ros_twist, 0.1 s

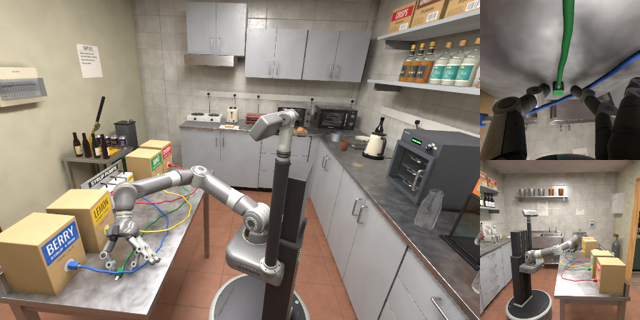R 429 481 26, -36 51 -79, -87 -48 9, 38, tips 0 -31 175, 30 123 158, 0 31 179, -30 124 157. Base. Camera -215 890 736, 37 -85 -37, -91 -41 4

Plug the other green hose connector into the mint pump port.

twist: {linear: {x: 0.000, y: 0.000, z: 0.000}, angular: {x: 0.00, y: 0.00, z: 0.00}}
gripper: {position: 0.039}
thumb: {thumb_x: 0.000, thumb_y: -0.013, thumb_z: 0.013}
index: {index_x: 0.000, index_y: 0.000, index_z: 0.000}
middle: {middle_x: 0.000, middle_y: 0.000, middle_z: 0.000}
ring: {ring_x: 0.000, ring_y: 0.000, ring_z: 0.000}
cmd_vel: {linear: {x: 0.000, y: 0.000}, angular: {z: 0.00}}
